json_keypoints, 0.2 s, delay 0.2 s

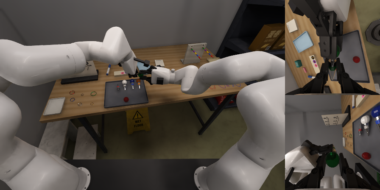R 547 -11 179, 18 98 -4, -7 -2 -100, 33. L 550 44 195, 30 -24 -92, -93 15 -34, 19. Camera -24 0 644, 66 0 -75, -1 -100 0
{"right": {"points": [525.0, -129.1, 183.2, 548.4, -10.5, 205.2, 544.6, -11.7, 152.5]}, "left": {"points": [514.5, 72.4, 305.6, 532.3, 46.9, 188.1, 568.3, 41.1, 201.2]}}

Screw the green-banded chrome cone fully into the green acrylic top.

{"right": {"points": [525.5, -128.2, 183.0, 555.3, -11.5, 183.6, 537.8, -8.7, 174.4]}, "left": {"points": [514.4, 72.1, 306.1, 541.0, 44.8, 191.9, 559.6, 41.8, 198.7]}}
